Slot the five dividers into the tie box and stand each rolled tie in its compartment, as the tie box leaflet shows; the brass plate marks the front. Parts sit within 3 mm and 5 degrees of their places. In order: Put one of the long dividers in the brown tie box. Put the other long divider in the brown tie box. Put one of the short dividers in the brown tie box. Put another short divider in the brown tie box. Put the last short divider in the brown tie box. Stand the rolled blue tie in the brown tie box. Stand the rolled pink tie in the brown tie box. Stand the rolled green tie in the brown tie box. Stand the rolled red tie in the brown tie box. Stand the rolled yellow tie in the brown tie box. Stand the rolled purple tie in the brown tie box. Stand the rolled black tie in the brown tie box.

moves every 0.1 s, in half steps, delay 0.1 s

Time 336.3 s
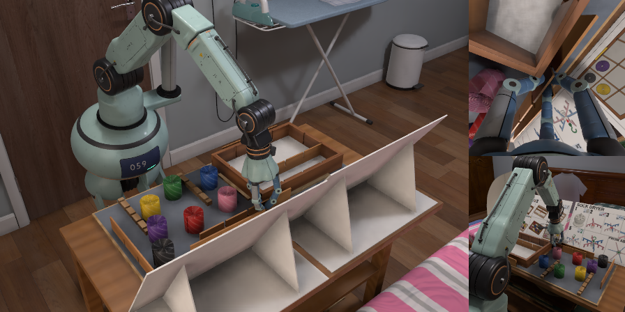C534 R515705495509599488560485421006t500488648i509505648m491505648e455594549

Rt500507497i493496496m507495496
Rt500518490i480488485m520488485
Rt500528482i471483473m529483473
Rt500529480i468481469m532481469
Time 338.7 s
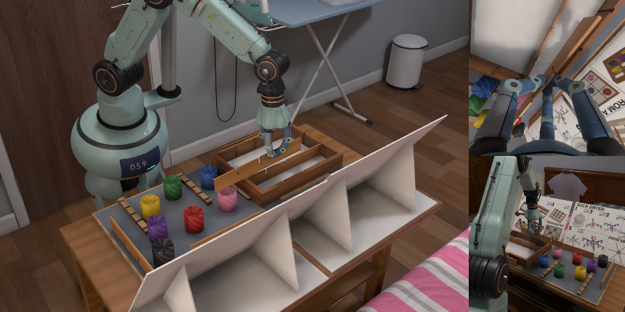C534 R524685530504600493561492421000t500490646i505504645m495504646e452581565

R532504621508500506500
R533504620507500505500
R528508605507500503500
R518518566506500502500
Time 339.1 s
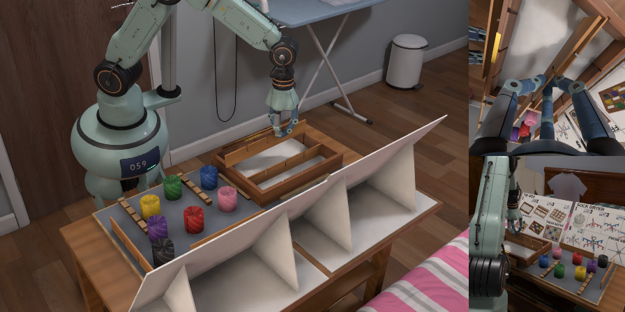C534 R532686559500600499561499421000t500490646i505504645m495504646e457581575

R508524529
R503518508
hold
R500500500
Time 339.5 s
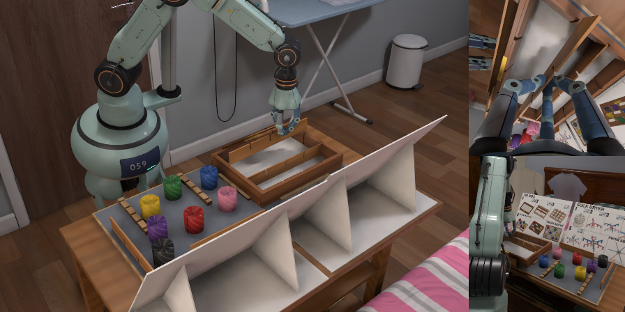C534 R533690563499600500561500421000t500490646i505504645m495504646e459583576

hold
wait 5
R499506502499498502500
R499512502498496504500
R499512502498496504500
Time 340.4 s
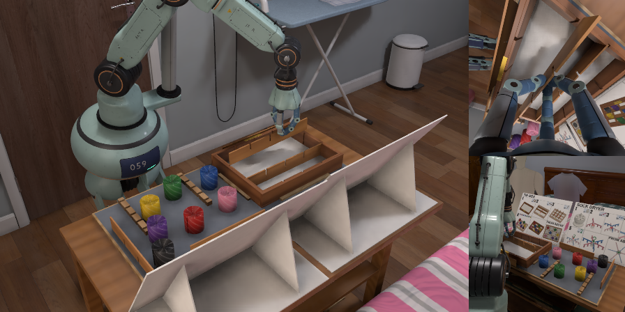C534 R533690563499600500561500421000t500490646i505504645m495504646e460583576

R498510499
R498508499
R498506499499500502500
R500506500497500503500
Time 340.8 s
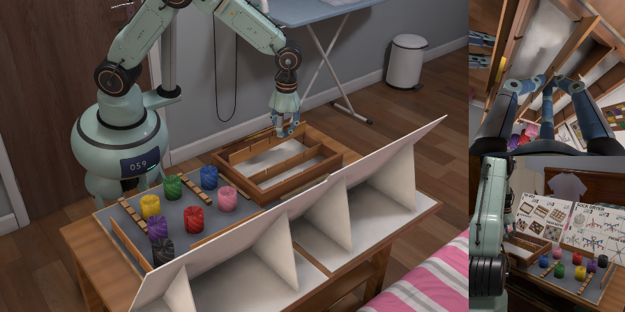C534 R532692563497600499563501422000t500490646i505504645m495504646e461584576

R500510500497500503500
R502510501
R502508501
hold
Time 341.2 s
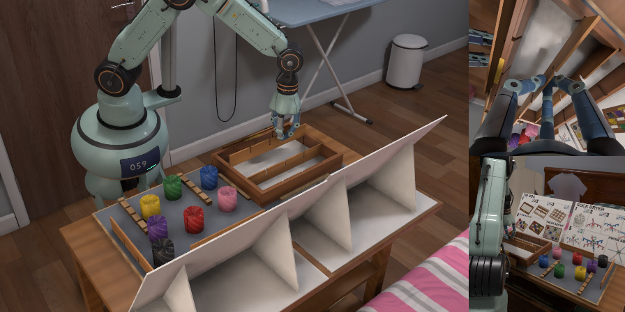C534 R532694563495600497562501422000t500491646i505504645m495504646e463585576

R499502502
hold
R500500500
hold
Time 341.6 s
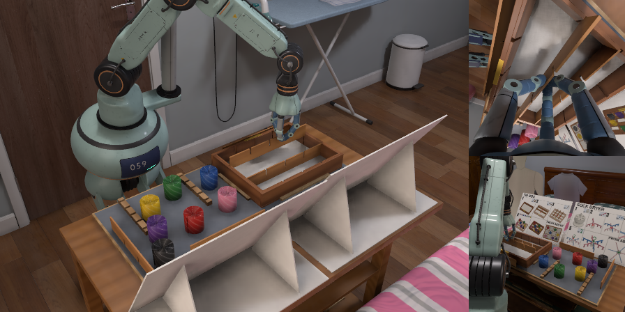C534 R532695563496600497563501422000t500490646i505504645m495504646e463585576

hold
R500514500
R500528500
R500532500
R500530500
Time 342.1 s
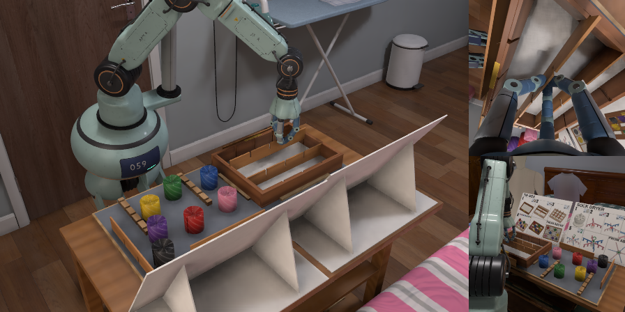C534 R532699563496600497563501422000t500491646i505504645m495504646e464587576

R500524500
R500518500
R500510500
hold
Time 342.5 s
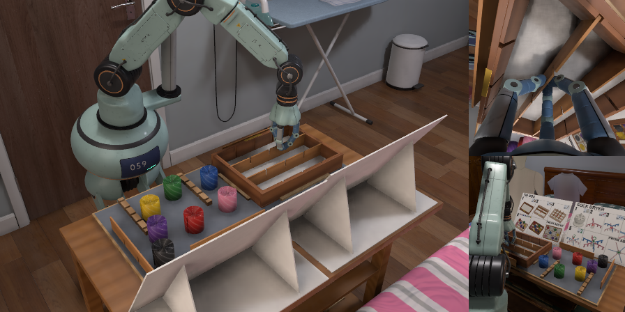C534 R533703563496600497563501422000t500491646i505504645m495504646e466589575

hold
R500502500499500502500t500515492i483489487m518489487
Rt500499500i499500500m501500500
Rt500498500i502501500m498501500
Rt500496500i503502500m497502500
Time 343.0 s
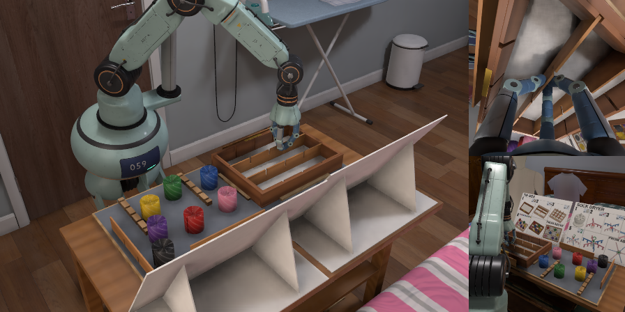C534 R533703563495600497563501422002t500489646i506505646m494505646e467589575

Rt500494500i506503500m494503500
Rt500493500i506502500m494503500
R500500500t500498500i506502500m494502500
hold
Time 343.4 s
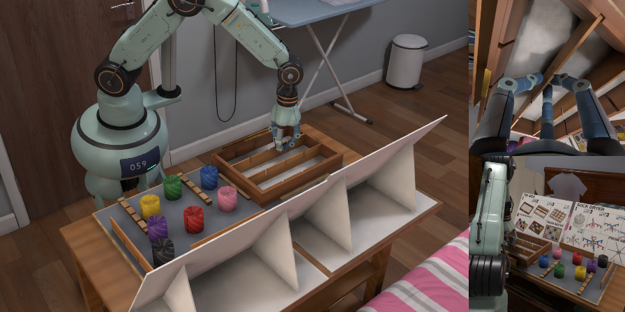C534 R533704563495600497563501422013t500483646i511508646m489508646e467589575

Ri502500500
Ri501500501
hold
hold
R500486500
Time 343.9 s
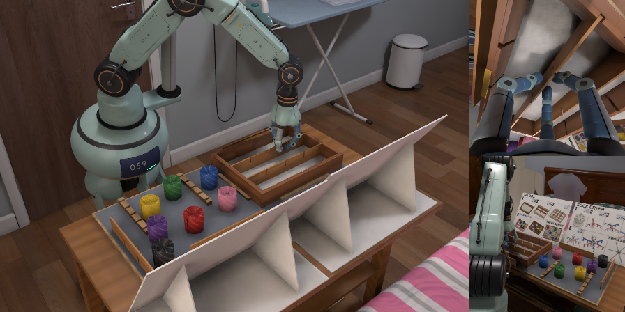C534 R533704563495600497563501422018t500483646i515509647m486509646e467589575

R500460500
R496438488
R490428468
R480440438501502498500
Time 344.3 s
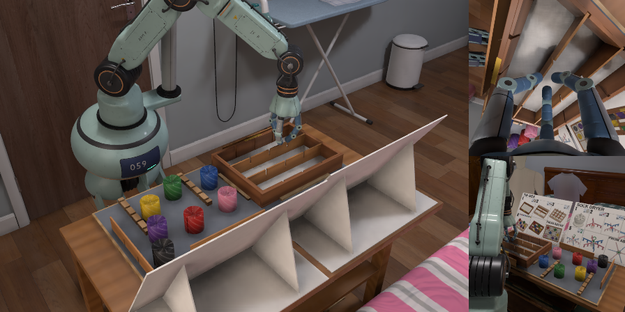C534 R532694561495600497563500422018t500483646i515509647m486509646e463586576

R471472406
R465494386501502498500
R462500381
R464498383501502498500
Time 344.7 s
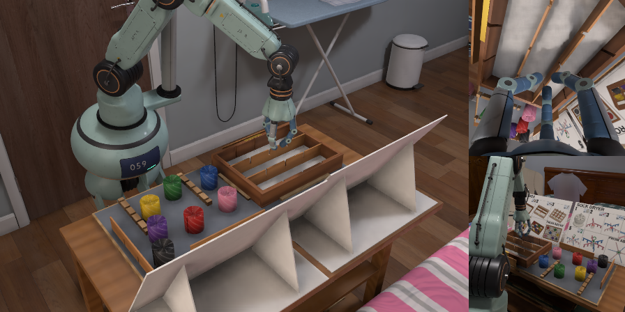C534 R525688540497600498561500421018t500483646i515509647m486509646e457583570

R462500381501502498500
R464500382
R464498383500502500500
R462500383501502498500
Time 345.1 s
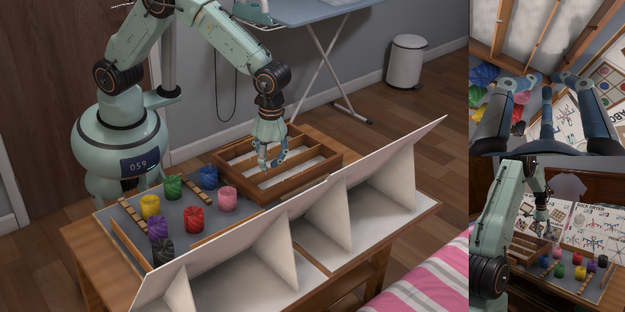C534 R517687514498600499561501420018t500483646i515509647m486509646e454586559

R461500380499502497500
R465504386499502497500
R466508393
R476518421498502499500
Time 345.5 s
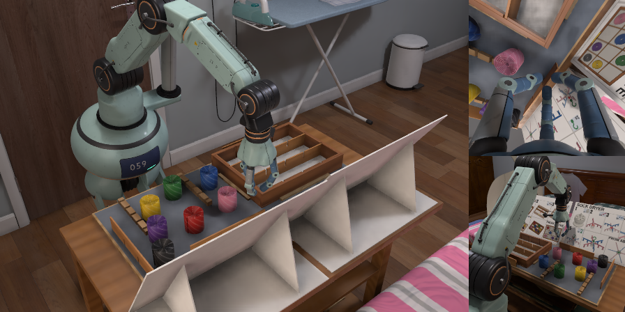C534 R508688486500600500559500420018t500483646i515509647m486509646e453595545

R488530461
R499528493
R501514503
hold
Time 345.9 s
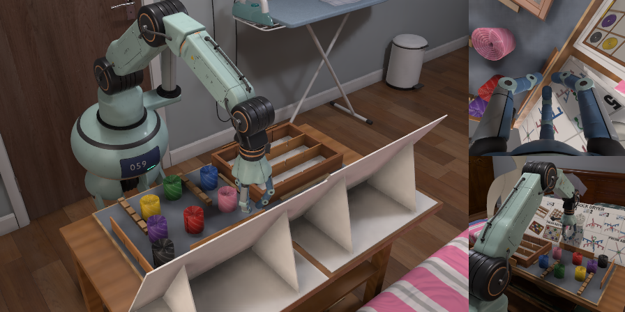C534 R507693481500600500559500419018t500483646i515509647m486509646e453598541

R500500500
hold
hold
R502520501
R504540502
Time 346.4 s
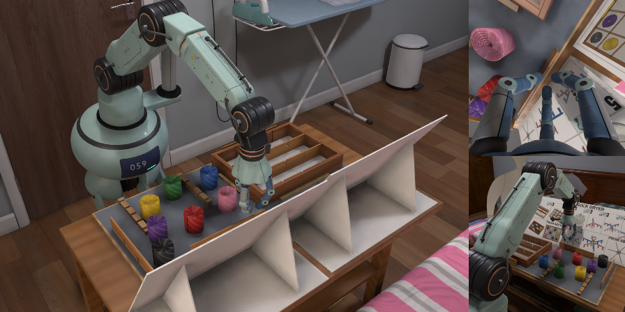C534 R507693481500600499559499419018t500483646i515509647m486509646e453598542

R504546502
R502540501
R500530500
R500524500
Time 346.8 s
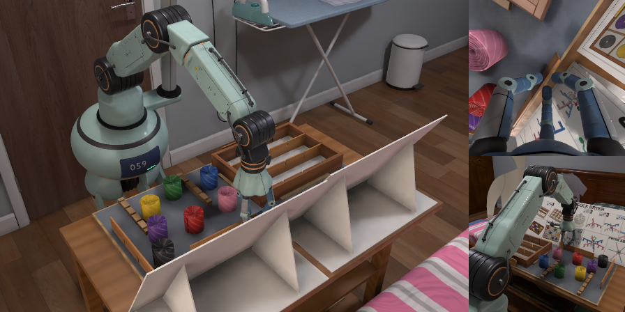C534 R507703481500600499559500419018t500483646i515509647m486509646e455602540

hold
R500504500
hold
Rt500504500i496497500m503498500
hold
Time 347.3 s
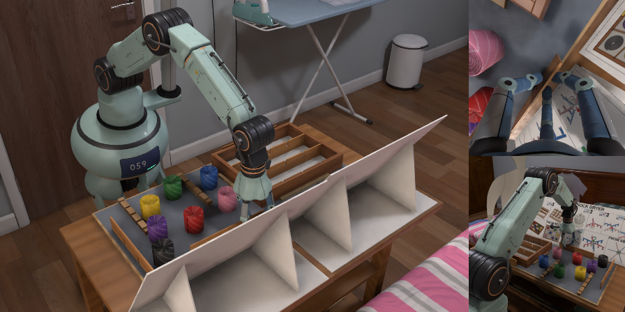C534 R507705481500600499559500419018t500483646i514509647m486509646e456603539

Rt500505500i495497500m503498500
Rt500505500i495497499m504498500
Rt500505500i495497499
Rt500499500i495497500m504498501
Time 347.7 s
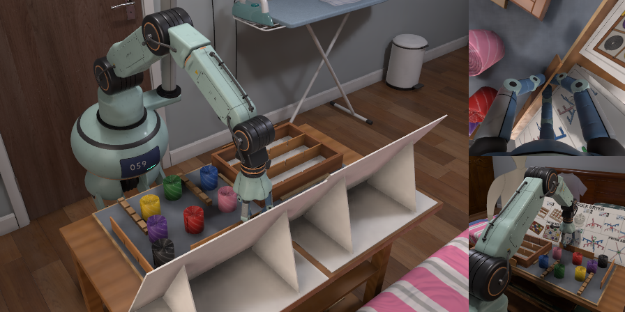C534 R507705481500600499559499419008t500489647i509506647m489507647e456603539

Ri495496499m504497500
Ri495496499m505496499
Rt500503499i498498499m502498499
Rt500514493i485491489m515492490
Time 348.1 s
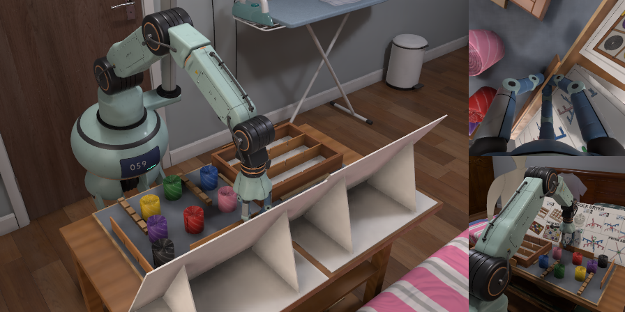C534 R507705481500600499559499419004t500486647i506504648m492504647e456603539

Rt500524486i473484477m526485478
Rt500529480i467480467m533481468
hold
Rm531482470
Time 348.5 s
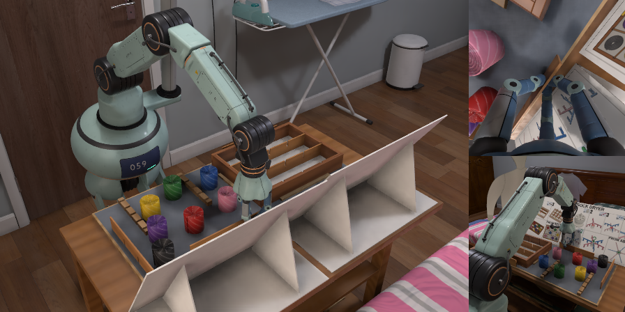C534 R507705481500600499559499419000t500490646i504503646m494504646e456603539

hold
hold
R500498500
hold
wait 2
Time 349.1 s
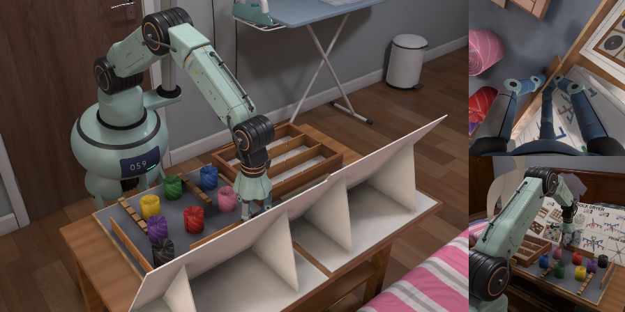C534 R507705481500600499559499419000t500490646i504504646m494504645e456603539

R500476500
R500448500
R500420500
R502406505500506500500
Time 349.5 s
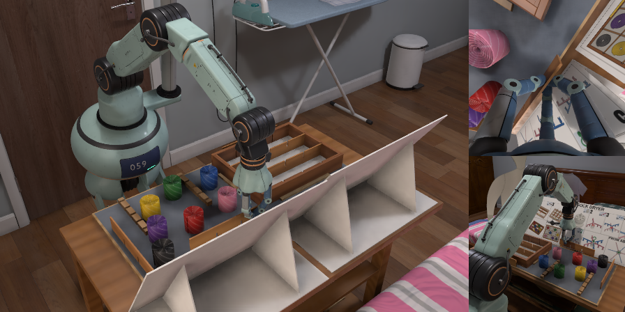C534 R507698481500600499559499419000t500490646i504504646m494504645e455601540

R511430526501528498500
R519466549503552499500
R522488561502564501500
R524498564500566500500
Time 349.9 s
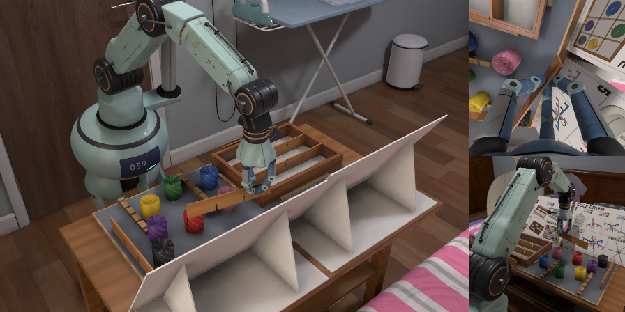C534 R510685488501600500535499406000t500490646i504504646m494504645e452593546

R525500566500570500500
R523500566503570499500
R523502566503568499500
R524500564501568498500
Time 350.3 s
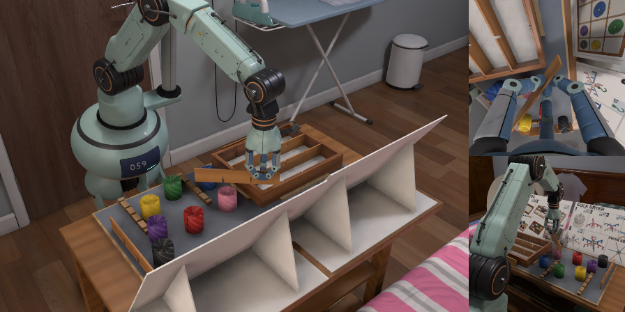C534 R515685503501600500483500401000t500490646i504504646m494504645e453589553

R524500564500568500500
R524500564502570501500
R522502561503564499500
R521506554503558499500
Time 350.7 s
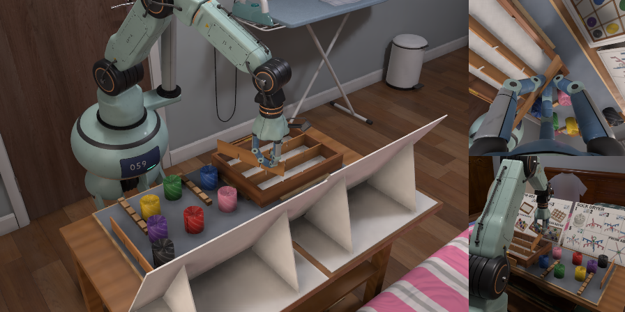C534 R521685517501600500437500422000t500490646i504504646m494504645e453586559

R512516535503538499500
R505524515501516498500
R502518505
hold
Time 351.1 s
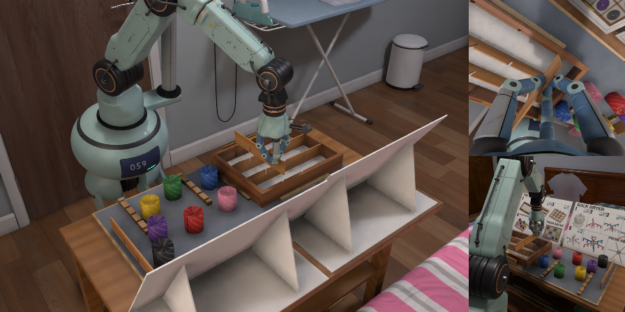C534 R523689523502600500420502440000t500490646i504504646m494504645e455585561

R500500500500500500500
hold
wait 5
R500508500499500502500
R500516500497500501500
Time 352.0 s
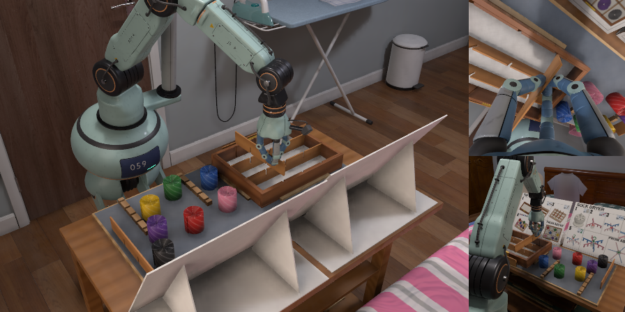C534 R523689523502600500420502440000t500490646i504504646m494504645e455586561

R500516500
R497512501
R497506503
R498504504
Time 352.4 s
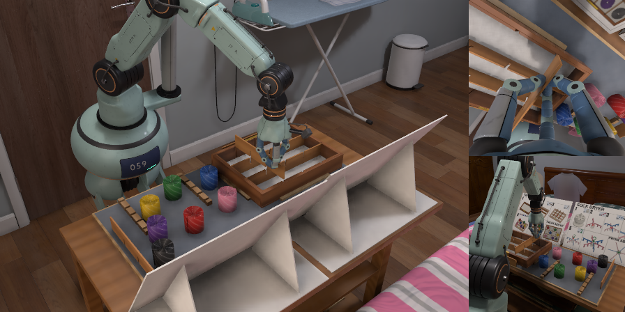C534 R523692523502600499420501439000t500490646i504504646m494504645e456586561

R499504502501500503500
R501506498503500503500
R501508498505500504500
R501510498
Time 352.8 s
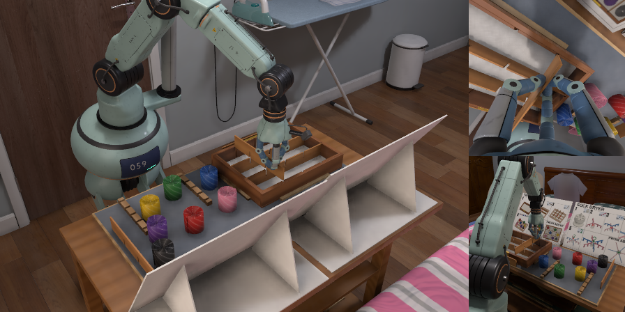C534 R523693524500600500420500440000t500490646i504504646m495504645e457587561

R501510498
R501508498
R500504500498500499500
hold
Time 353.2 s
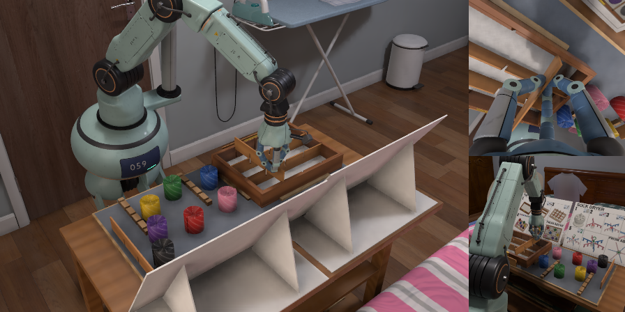C534 R523695523499600501420500440000t500490646i504504646m495504645e458589560

hold
hold
R501514498
R501528498
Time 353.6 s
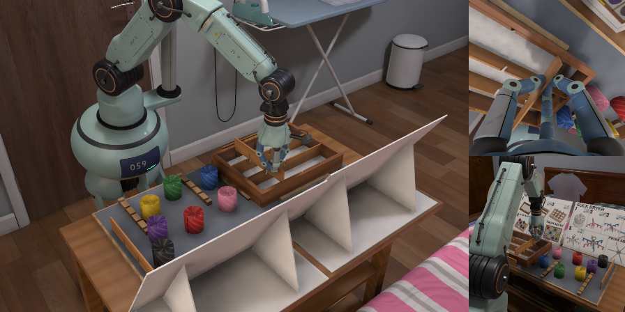C534 R523695523500600500420500439000t500490646i504504646m495504645e458588560

R500532500502500501500
R500530500
R500526500
R500518500
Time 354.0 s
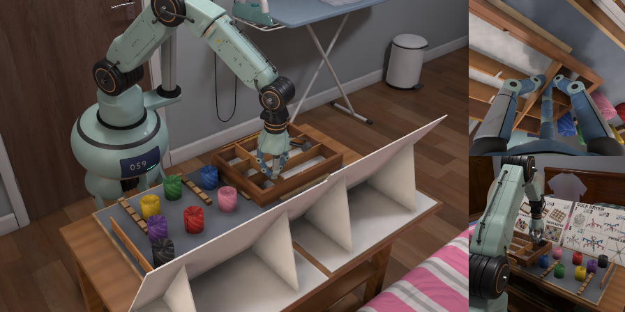C534 R523702523499600501420500440000t500490646i504504646m495504645e460591558

R500510500
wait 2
Rt500515492i482489486m518489487
Rt500500499i499500500m501500500
Rt500498500i502501500m498501500
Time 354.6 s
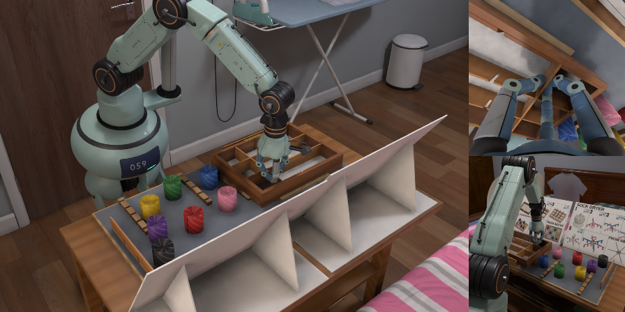C534 R523704523499600501420500440000t500490646i504504646m494504646e461592558

Rt500496500i503502500m497502500
Rt500494500i508504500m494503500
Rt500493500m493503500
Rt500498500i506502500m492504501
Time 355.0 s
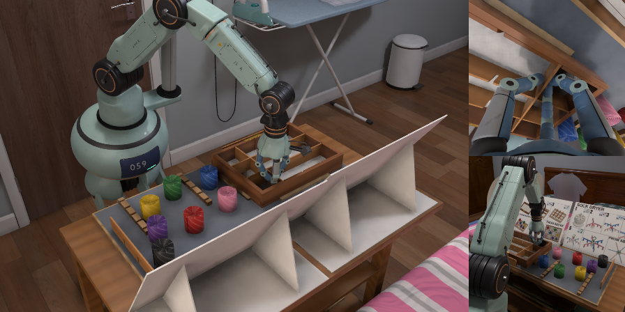C534 R523704523499600501420500440008t500485646i508506646m492506646e461592558

Rm491504502
Rm490504502
Rt500501501i503501501m489504503
Ri504501501m488504504
Ri505500501m487504504
R497486501
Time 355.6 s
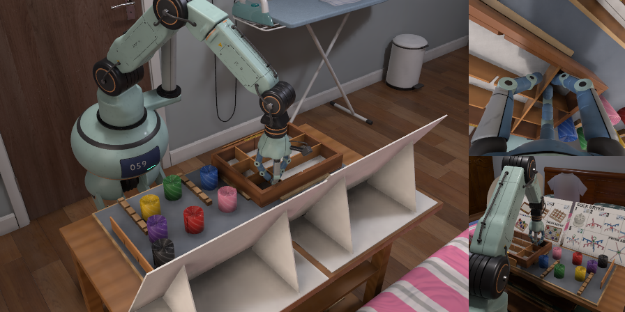C534 R523704523499600501420500439013t500483647i511508646m490508644e461592558

R497462501i507500502m486504505
R492438499500494500500m488503504
R482420491500482500500i500501500m501499500
R463432480502466501500i498500499m507498498
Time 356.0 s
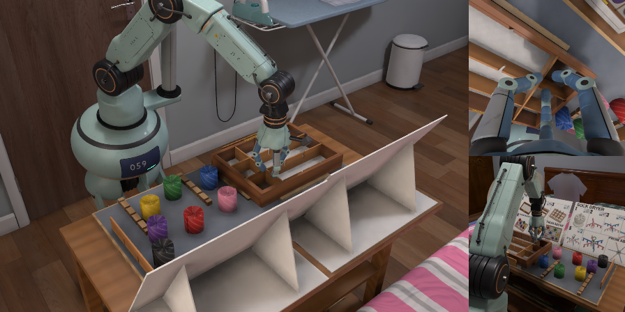C534 R522694523499600501423500436026t500483647i518508647m477511649e458589559

R443468470503448499500m508498498
R430494465501438498500i498500500
R426500463500434500500i499500500m503499499
R426498463500432500500
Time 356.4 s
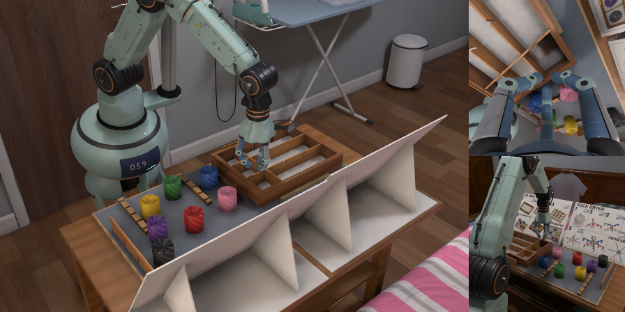C534 R509688516500600501454501411019t500483647i515509647m484509647e449582560

R426500463500432500500
R426500463500432500500
R426498463500432500500
R428498466500434500500
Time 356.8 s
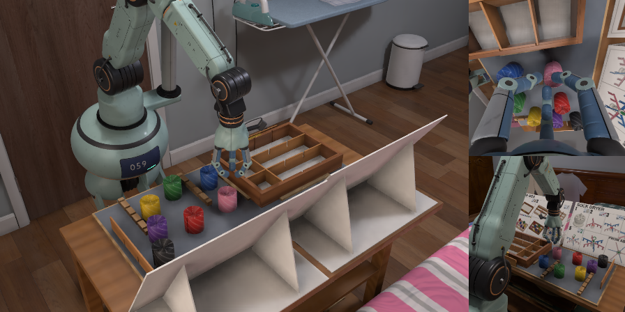C534 R492688508500600501504501400018t500483647i515509647m485509646e441579559

R426500463500432500500
R426500463500432500500
R428498464500434500500
R428498464499434502500
